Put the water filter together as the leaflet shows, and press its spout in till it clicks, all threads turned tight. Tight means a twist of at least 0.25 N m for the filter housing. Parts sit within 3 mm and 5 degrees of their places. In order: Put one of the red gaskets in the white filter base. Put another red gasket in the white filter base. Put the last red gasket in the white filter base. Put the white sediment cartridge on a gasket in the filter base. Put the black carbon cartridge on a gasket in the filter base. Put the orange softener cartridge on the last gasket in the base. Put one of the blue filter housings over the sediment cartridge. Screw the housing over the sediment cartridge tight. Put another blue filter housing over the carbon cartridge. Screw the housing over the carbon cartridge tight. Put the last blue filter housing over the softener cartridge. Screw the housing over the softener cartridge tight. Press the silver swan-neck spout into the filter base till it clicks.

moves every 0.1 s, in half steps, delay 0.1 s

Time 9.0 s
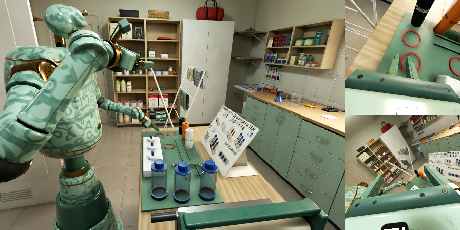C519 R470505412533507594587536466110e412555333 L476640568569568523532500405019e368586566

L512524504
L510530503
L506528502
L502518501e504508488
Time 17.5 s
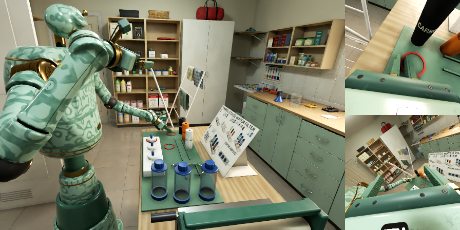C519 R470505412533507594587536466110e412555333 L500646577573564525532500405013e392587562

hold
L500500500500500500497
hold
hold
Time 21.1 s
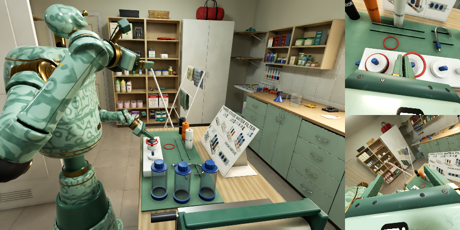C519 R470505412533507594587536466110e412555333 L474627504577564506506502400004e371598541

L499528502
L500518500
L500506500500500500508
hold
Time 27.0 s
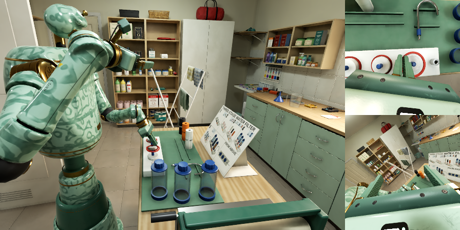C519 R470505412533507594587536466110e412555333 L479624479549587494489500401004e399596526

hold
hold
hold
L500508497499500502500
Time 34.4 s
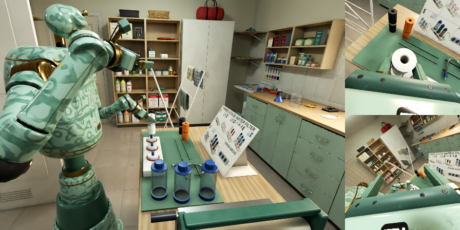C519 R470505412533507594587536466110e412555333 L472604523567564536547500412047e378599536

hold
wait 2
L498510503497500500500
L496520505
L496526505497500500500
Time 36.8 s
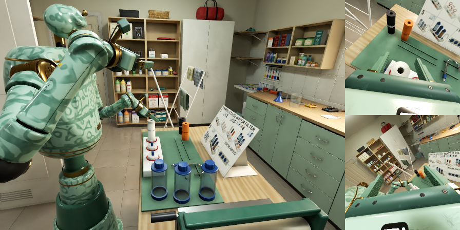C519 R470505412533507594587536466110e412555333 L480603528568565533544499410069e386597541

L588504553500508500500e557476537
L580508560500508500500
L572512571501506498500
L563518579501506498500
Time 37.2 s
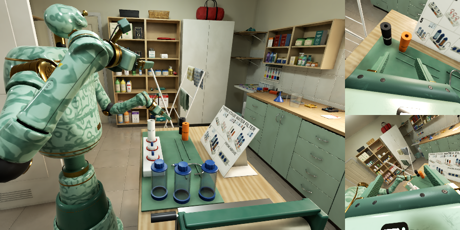C519 R470505412533507594587536466110e412555333 L497603538570565530540499408069e395593547

L555522583500508500500
L547524587500508500500
L543526590500506500500
L540526587500506500500
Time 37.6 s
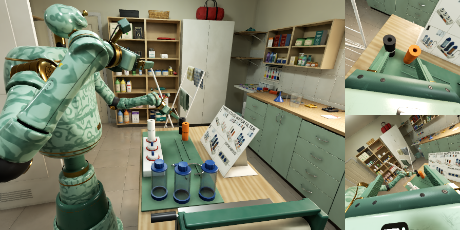C519 R470505412533507594587536466110e412555333 L509608556571565527536500407069e401585558

L534522575500506500500
L527516558
L515508534501502498500
hold
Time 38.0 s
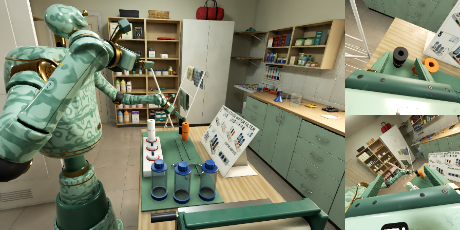C519 R470505412533507594587536466110e412555333 L517613571572565525532500405069e405579565

hold
L499500502
hold
hold
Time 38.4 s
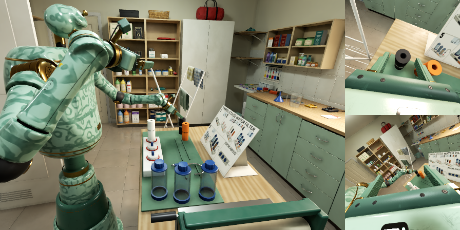C519 R470505412533507594587536466110e412555333 L518613573573564524532500405069e406578565

hold
L507512500e507504490
L514526501e515504484
L520536503499502502500e522500481
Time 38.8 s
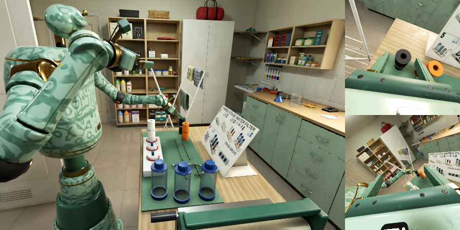C519 R470505412533507594587536466110e412555333 L520616573573564524532500405069e407579563

L522538504
L518536503500500500500
L515532506
L514530505
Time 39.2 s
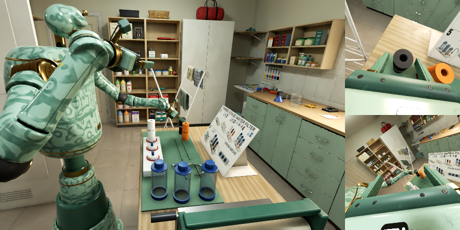C519 R470505412533507594587536466110e412555333 L524623574573565524531500405069e411578561

L512526504
L506516502
hold
L500498500
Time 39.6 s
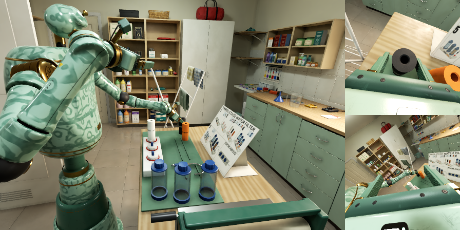C519 R471505412533507594587536466110e412555333 L526628574573564524532500405069e415577558

L500498500500500500470
L500500500
hold
hold
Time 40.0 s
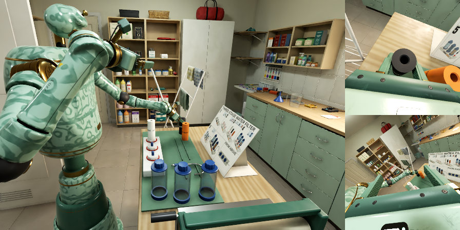C519 R470505412533507594587536466110e412555333 L526628574573564524531500405047e415577558

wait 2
L497480498
L493458492
L483436472
L469426452500502500500
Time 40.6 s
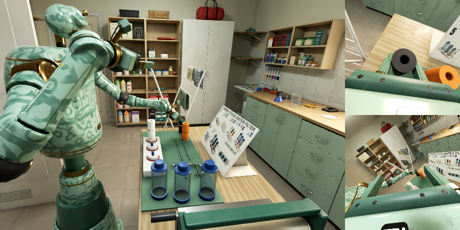C519 R471505412533507594587536467110e412555333 L525624574572565524531500405048e414577559

L461424438
L457428430501502498500e470520497
L453440425501504498500e471524488
L450452420
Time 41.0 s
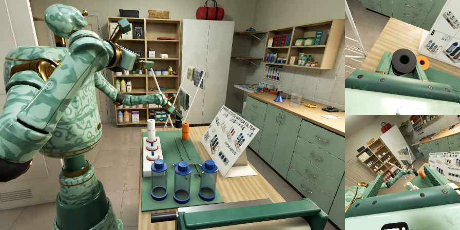C519 R470505412533507594587536467110e412555333 L517608561573565523530500405048e406581561

L445466414498502499500
L443480410498502499500
L441490409500504500500
L441496409
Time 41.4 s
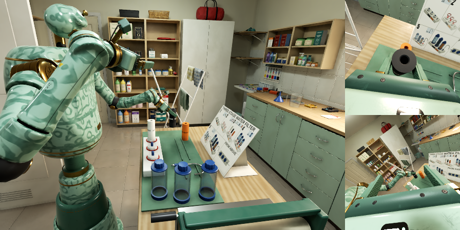C519 R470505412533507594587536467110e412555333 L505601544574564521528500404048e400587556

L441498409500502500500e471534446
L439498407498502499500e470534440
L439496407498502499500
L439498407500502500500
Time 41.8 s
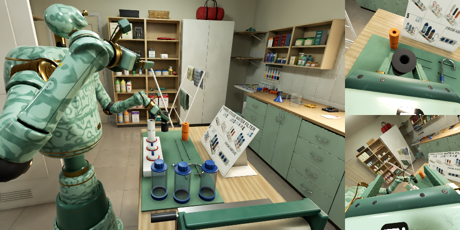C519 R470505412533507594587536467110e412555333 L492601524574564520526500403048e394594546

L441500409500504500500
L443504413
L453512430
L465518449498502499500
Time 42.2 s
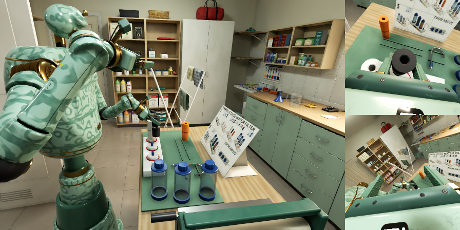C519 R470505412533507594587536467110e412555333 L480602505574565518524500403048e387598534

L480514473
L494506491
hold
hold
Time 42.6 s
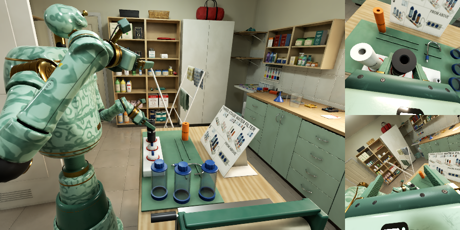C519 R470505412533507594587536466110e412555333 L475605498574565517523500403048e384599531

hold
L500506497503500500500
L502514494504500501500
L504518495504500501500
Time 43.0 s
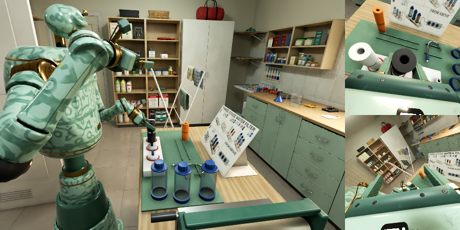C519 R470505412533507594587536466110e412555333 L475606497574564518523501403048e384599531

L504520495
L500522497
L498524499
L499526502
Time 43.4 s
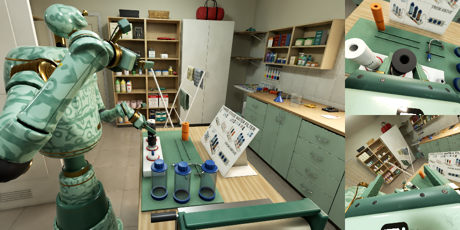C519 R470505412533507594587536466110e412555333 L476611496574564519523503403048e385599531

L499522502
L498514499
L498510499502500501514
hold
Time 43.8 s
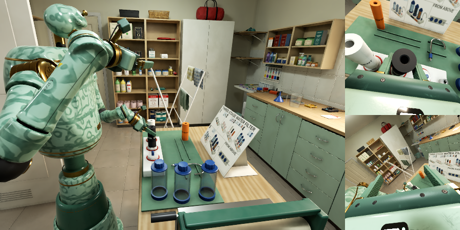C519 R470505412533507594587536466110e412555333 L476614496575564519523502403056e384599533

hold
hold
hold
hold
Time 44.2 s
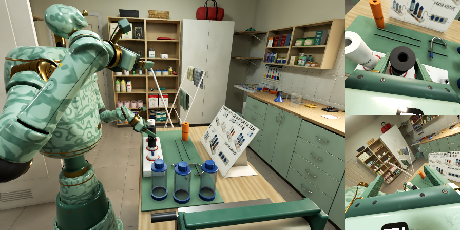C519 R470505412533507594587536466110e412555333 L476615496574564520523503403062e384599533

hold
L487482498500500500504
L472462494499502502508
L468436496
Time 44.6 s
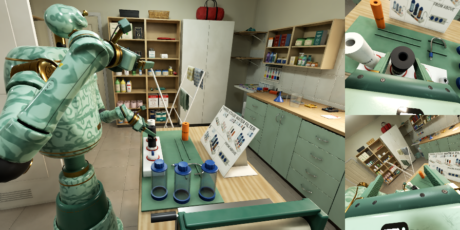C519 R471505412533507594587536466110e412555333 L474612496574564519523503403070e384599533

L478420503
L511426526499502502500
L549446549
L569478564499502502500
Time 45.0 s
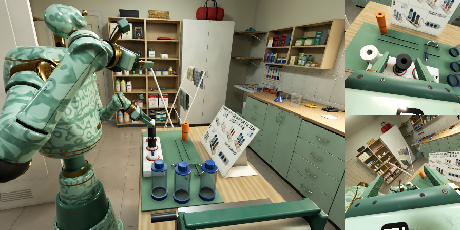C519 R470505412533507594587536467110e412555333 L473597499574565517521502402070e383600528

L575508571499504502500
L575524573499504502500
L573530572499502502500e533476560
L572532571499502502500e531476553
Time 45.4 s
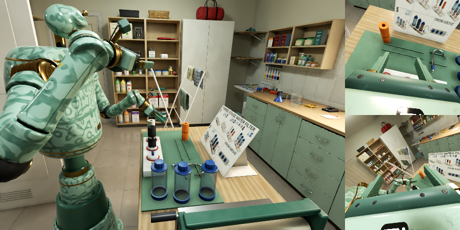C519 R470505412533507594587536466110e412555333 L491600516573567515519501402070e395595541

L573534569499504502500e532472551
L572534571499504502500e534470548
L572534571499504502500e536468542
L572534571e536468535
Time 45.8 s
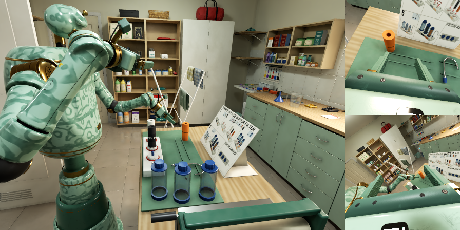C519 R470505412533507594587536466110e412555333 L505606529573568513517501401070e401590549

L570534570497504500500e540466527
L562530564
L551524553500502500500
L529514532
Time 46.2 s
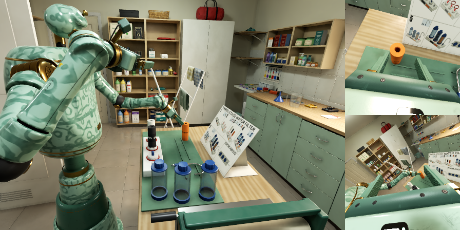C519 R470505412533507594587536466110e412555333 L520613543572568511515500401070e409583554

hold
L500502500
L500502500500500500500
L500500500
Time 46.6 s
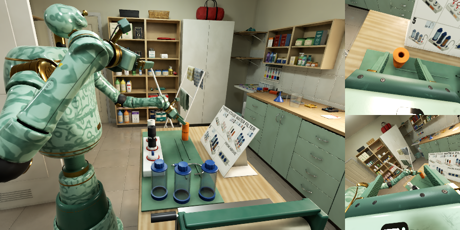C519 R470505412533507594587536466110e412555333 L523615546572568510514500401070e412581555

hold
hold
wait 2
L509516504
L521532508
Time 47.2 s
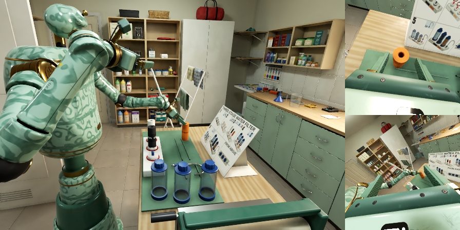C519 R470505412533507594587536466110e412555333 L523614546572568510514500401070e412581555

L524540508
L521542506
L518538503
L515534504
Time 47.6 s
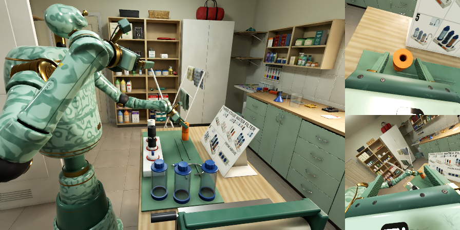C519 R470505412533507594587536466110e412555333 L528623548572568510514500401070e416580552

L509520502
L503508500
hold
hold
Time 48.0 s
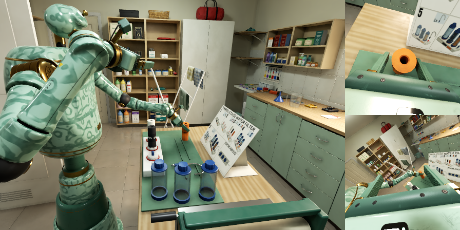C519 R470505412533507594587536466110e412555333 L530628548572568510514500401070e419579550

L500500500500500500469
hold
hold
hold
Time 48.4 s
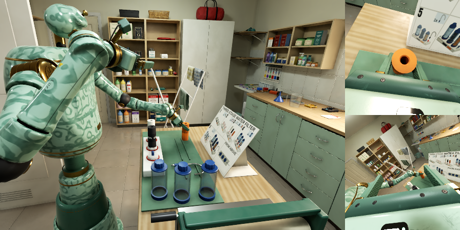C519 R470505412533507594587536466110e412555333 L530628548572568510514500401048e419579550

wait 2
L497480498
L493460490500502500500
L478452466500504500500
L461454441500508500500e470524500
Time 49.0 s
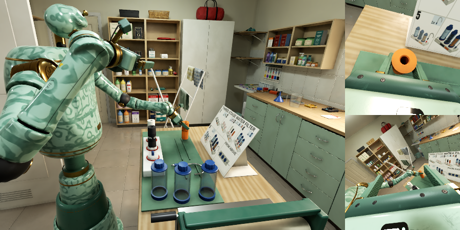C519 R471505412533507594587536467110e412555333 L529623546572568510514500401048e417580552

L452456424500510500500
L449460417500510500500
L449464415500510500500
L449464415500512500500
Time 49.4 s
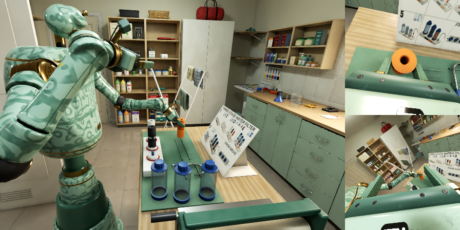C519 R470505412533507594587536467110e412555333 L520615532573568506507500400048e411584551

L447466413500512500500
L446468415498510499500e480522470
L446472412498510499500e479524464
L444478411500512500500e482522464
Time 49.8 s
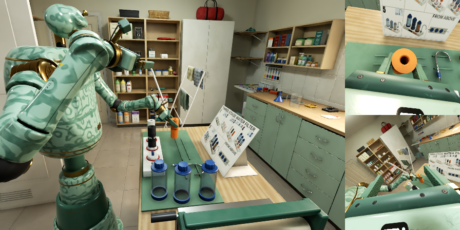C519 R470505412533507594587536467110e412555333 L508608514573568500499500400048e406589547

L444486411500512500500e482520461
L444492411500512500500e480520457
L443496410500512500500
L443498410499510502500
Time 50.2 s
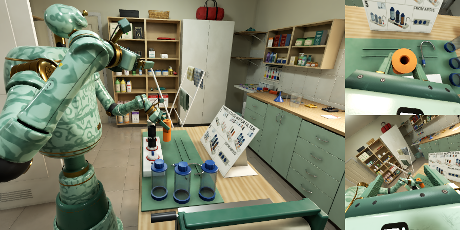C519 R470505412533507594587536467110e412555333 L495605493573568493490501401048e400594536

L444498411497510500500
L445498414498510499500
L451500429500510500500
L463498445500508500500
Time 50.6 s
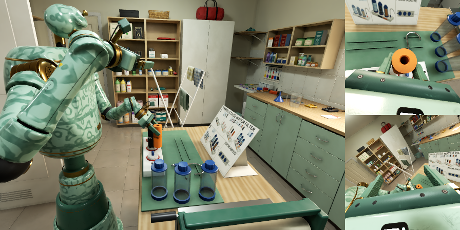C519 R470505412533507594587536467110e412555333 L483605474572568487483500402048e396597527

L478498469
hold
L498500499
L500500500
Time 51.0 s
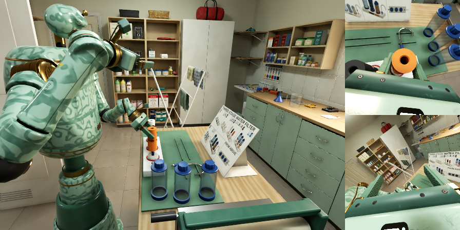C519 R470505412533507594587536466110e412555333 L479604468571569486480500402048e396598525

hold
hold
L500508503
L501518506497500500500
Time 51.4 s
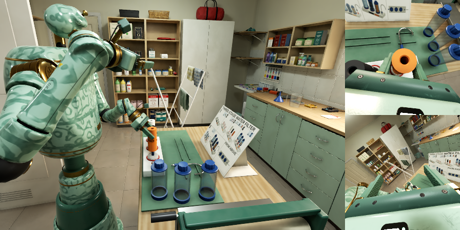C519 R470505412533507594587536466110e412555333 L479605468571569485480500402048e396598525

L502524504
L500528503
L499528502e491502508
L499526502e491502506
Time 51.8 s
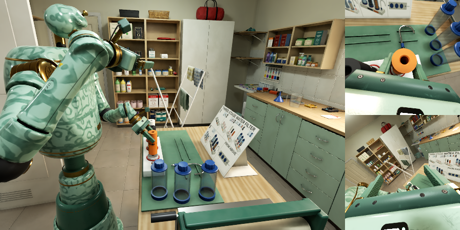C519 R470505412533507594587536466110e412555333 L480611469571569485480499402048e395597528

L499516502
L499506502500502500514
hold
L500502500
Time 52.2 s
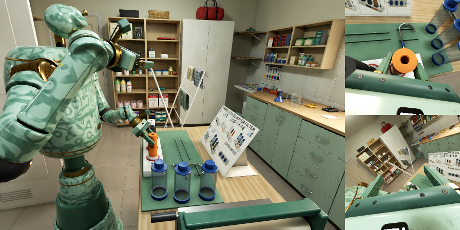C519 R470505412533507594587536466110e412555333 L480614469571568484479499402062e394598529

hold
hold
hold
L489486502500498500503
L479470504500498500507
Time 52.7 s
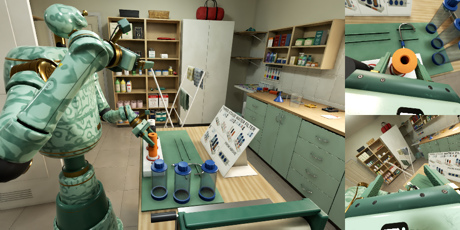C519 R470505412533507594587536466110e412555333 L480614469571569484479499402062e393598529

L470454507
L465440506
L472430504
L483428502
